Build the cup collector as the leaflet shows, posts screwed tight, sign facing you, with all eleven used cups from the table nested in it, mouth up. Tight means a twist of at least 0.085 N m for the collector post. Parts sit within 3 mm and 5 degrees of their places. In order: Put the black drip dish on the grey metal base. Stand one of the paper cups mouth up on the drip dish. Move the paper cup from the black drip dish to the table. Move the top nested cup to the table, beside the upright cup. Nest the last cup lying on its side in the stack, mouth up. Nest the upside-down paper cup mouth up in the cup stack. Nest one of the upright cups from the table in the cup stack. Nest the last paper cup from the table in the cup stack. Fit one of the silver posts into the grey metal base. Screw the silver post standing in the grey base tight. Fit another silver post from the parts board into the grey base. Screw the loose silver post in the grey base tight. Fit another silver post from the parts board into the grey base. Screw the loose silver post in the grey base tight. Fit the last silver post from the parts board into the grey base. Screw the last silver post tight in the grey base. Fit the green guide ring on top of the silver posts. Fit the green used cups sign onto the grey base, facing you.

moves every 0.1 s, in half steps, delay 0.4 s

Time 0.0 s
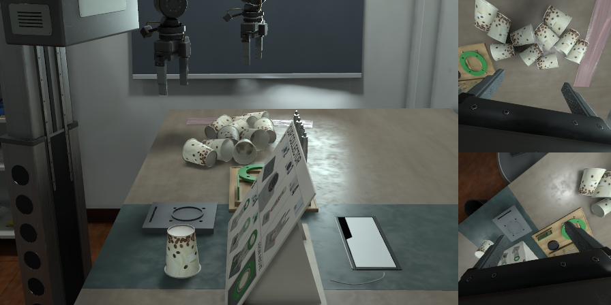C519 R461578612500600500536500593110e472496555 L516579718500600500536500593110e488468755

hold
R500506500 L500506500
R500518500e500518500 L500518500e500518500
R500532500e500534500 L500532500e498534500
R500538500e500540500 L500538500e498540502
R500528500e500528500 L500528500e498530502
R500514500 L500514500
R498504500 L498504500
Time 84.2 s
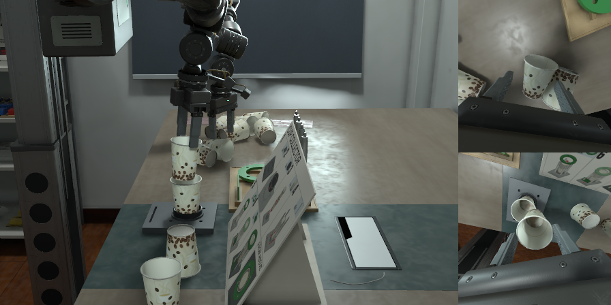C519 R471597558488599500541505409068e475503500 L490632685500600500440500420080e490535740

R487498391499508496500
R487500391498508498500
R487500391498508498500
R489500392498508498500
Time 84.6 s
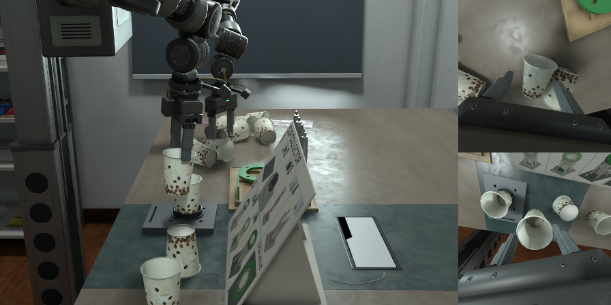C519 R469597538489599501536505407068e456505487 L490632685500600500440500420080e490535740

R489500392498508498500
R489500394496508497500
R487500391496508497500
R489500392496508497500
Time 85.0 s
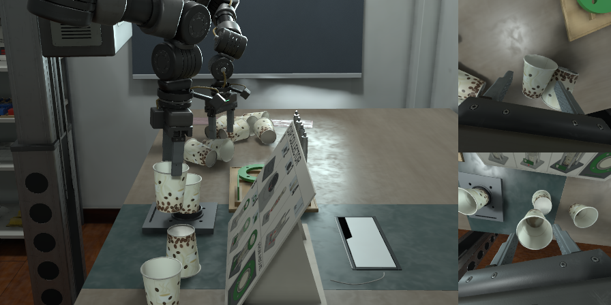C519 R467597516491600502531504405068e431508478 L490632685500600500440500420080e490535740

R489500392498508498500e465488501 Le502500500
R489500392498508498500e476476499
R489504392496508497500e488480500
R494510399497508495500
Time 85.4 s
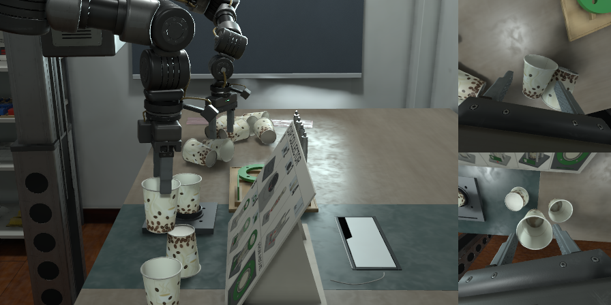C519 R464597491493600502525503403068e412511476 L490632685500600500440500420080e490535740

R496530411497508495500
R495552425498508498500
R497576442498506498500
R501590457496506497500
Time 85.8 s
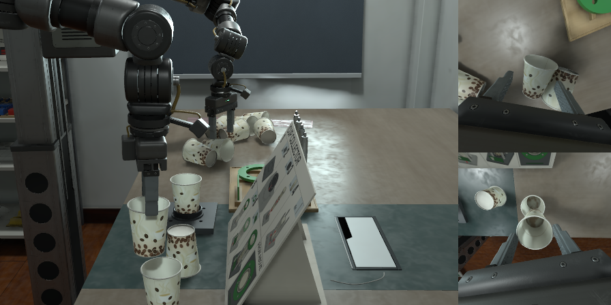C519 R461597472495600502520503402068e409508476 L490632685500600500440500420080e490535740

R502592472496506497500
R502580482498506498500
R502560490498506498500
R501538496
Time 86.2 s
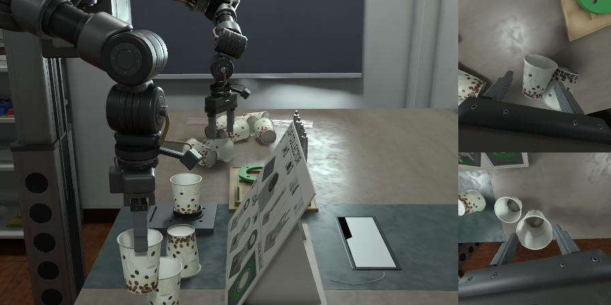C519 R460607456497600502515502401068e413508476 L490632685500600500440500420080e490535740

R500520500
hold
hold
hold
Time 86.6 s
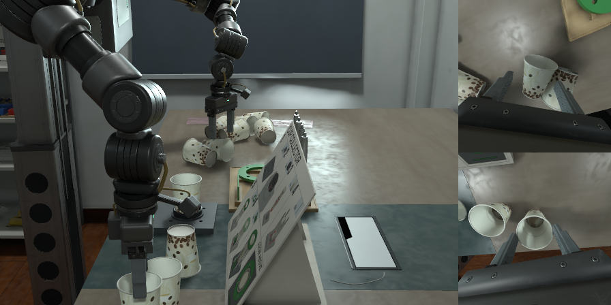C519 R460623451498600501511501401068e422512477 L490632685500600500440500420080e490535740

R502502500
R502506500
R502512500
R500516500
R502516500
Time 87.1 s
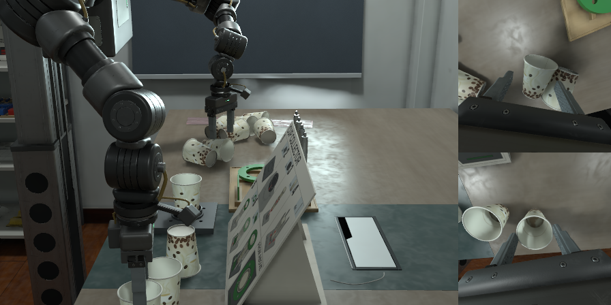C519 R460625451498600500510500401068e423513477 L490632685500600500440500420080e490535740

R502514502
R502510502
R500504500500500500522
R498500500
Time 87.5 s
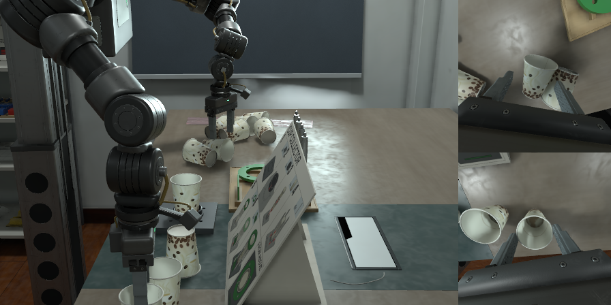C519 R460627451498600500510500400068e425514477 L490632685500600500440500420080e490535740

hold
hold
R500500500
hold
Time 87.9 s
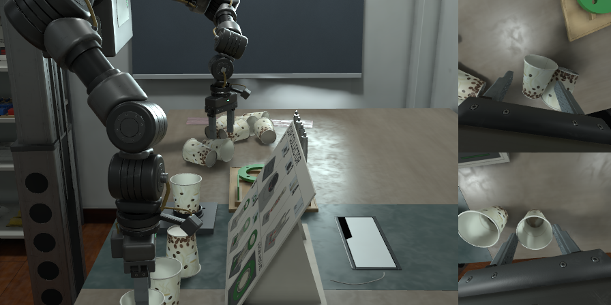C519 R460630451498600500510500401079e426515478 L490632685500600500440500420080e490535740

hold
R500492500
R500482500
R500462500
R500444502
R500432502
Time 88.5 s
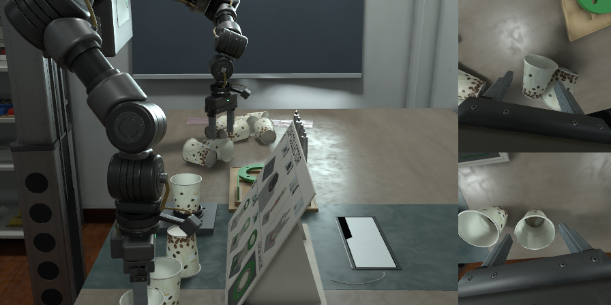C519 R460630451498600500510500401090e426515478 L490632685500600500440500420080e490535740

R500432502
R500446500500500500500
R500464500
R500482500
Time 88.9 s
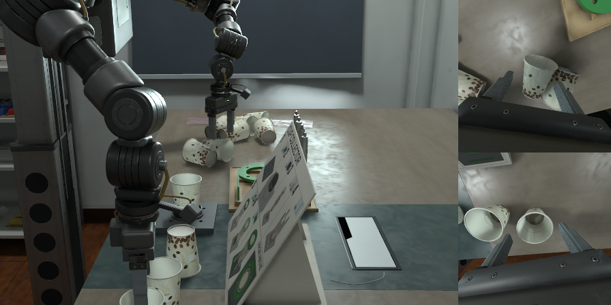C519 R460623451498600500510500400090e422512477 L490632685500600500440500420080e490535740

hold
hold
hold
L500506500
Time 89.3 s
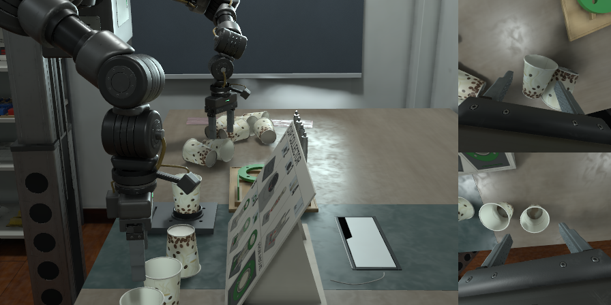C519 R460612451499600500510500401090e416509476 L490632685500600500440500420080e490535740

L502514500
L502524500
R500500500 L504530501
L502534502500502500500
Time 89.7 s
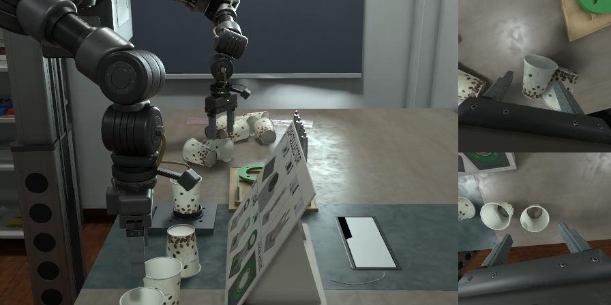C519 R460611451499600500510500401090e415509476 L490632685500600500440500420080e490535740

L504534503500502500497
L503532505
L501530504500500500497
L501526504
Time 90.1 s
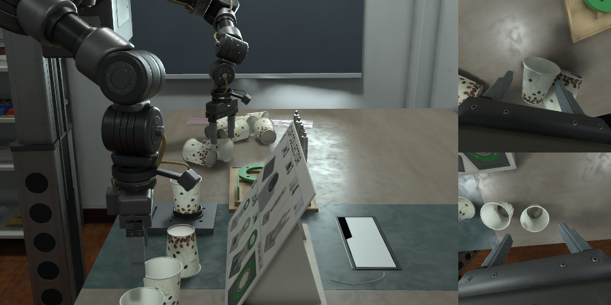C519 R460611451499600500510500401090e416509476 L491637685500600500440500420080e490538739

L502522502
L500516500
L500510500
L500506500
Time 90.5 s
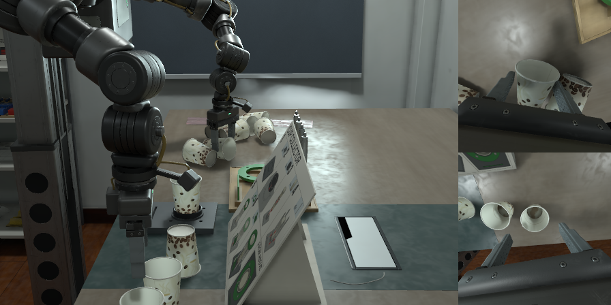C519 R460611451499600500510500401090e416509476 L491644686500600500439500420073e488543738

hold
hold
L500500500500500500497
hold
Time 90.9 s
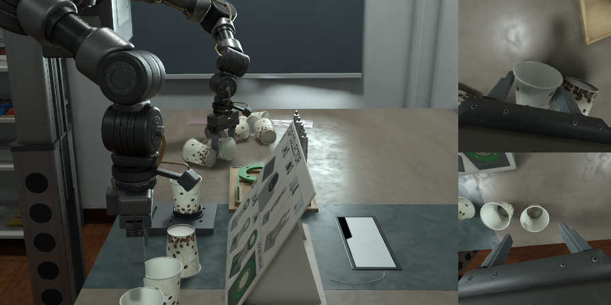C519 R460611451499600500510500401090e416509476 L491647686500600500439500420073e487544738

hold
L500500500500500500497
hold
hold
hold
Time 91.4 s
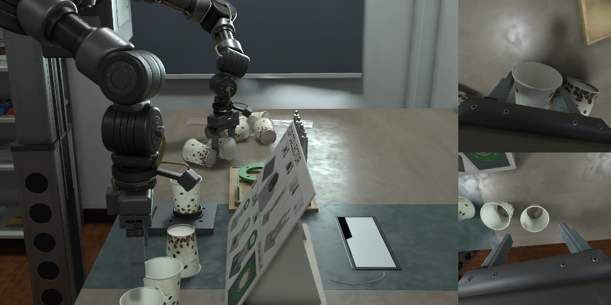C519 R460611451499600500510500401090e416509476 L491647686500600500439500420070e487544738

L500500500500500500497
L500500500500500500496
hold
hold
hold
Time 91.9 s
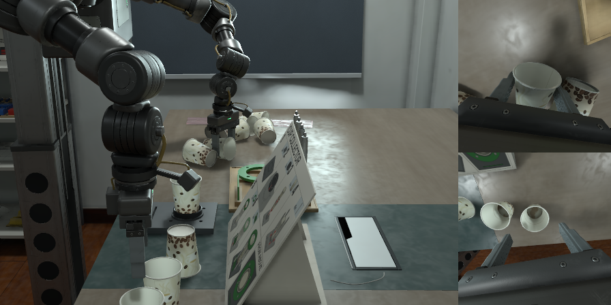C519 R460611451499600500510500401090e416509476 L491647686500600500439500420067e487544738

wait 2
L498492500500500500497
L498482500500500500496
L500466500500500500509
L502454502500500500497e513464507
L500446500500500500496
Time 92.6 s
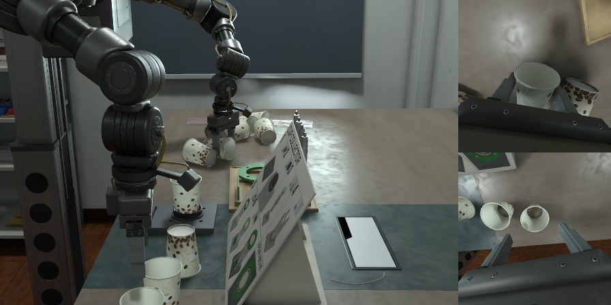C519 R460611451499600500510500401090e416509476 L491647686500600500439500420064e488544738

L500448502500500500509
L500460500
L500474502500500500497
L500486500
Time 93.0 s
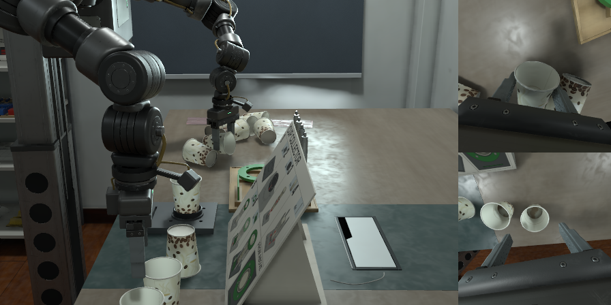C519 R460611451499600500510500401090e416509476 L491641686500600500439500420063e489540739

hold
hold
hold
hold
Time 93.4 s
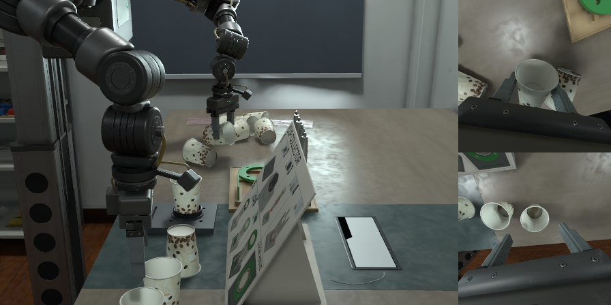C519 R460611451499600500510500401090e415509476 L491632686500600500439500420062e490534740

hold
L498494491498500498500
L497484477497502495500
L493468456492506488500
L491456435487508483500
L487446416484510478500
